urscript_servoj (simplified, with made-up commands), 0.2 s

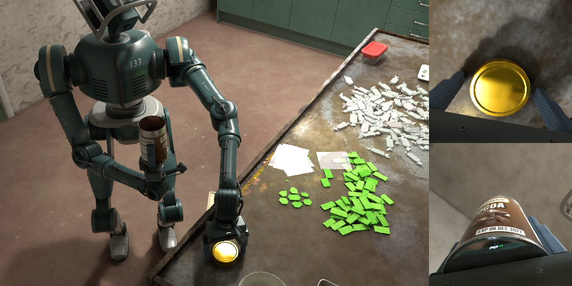R joints 36 -14 -50 58 19 89 -150, 432 86 306, -1 -1 100, -98 18 -1, 76. L joints 82 21 -102 35 97 -70 19, 651 268 14, 10 -1 -99, 8 -100 2, 104. Torso joints 327. Camera 1391 68 1060, -76 16 -63, 19 98 2
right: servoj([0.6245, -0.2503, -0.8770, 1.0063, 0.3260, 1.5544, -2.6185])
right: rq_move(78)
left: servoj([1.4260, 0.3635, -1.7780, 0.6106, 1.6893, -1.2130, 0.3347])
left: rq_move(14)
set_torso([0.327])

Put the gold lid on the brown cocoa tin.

right: servoj([0.6257, -0.2507, -0.8765, 1.0067, 0.3264, 1.5527, -2.6185])
right: rq_move(102)
left: servoj([1.4215, 0.3622, -1.7769, 0.6067, 1.6894, -1.2081, 0.3313])
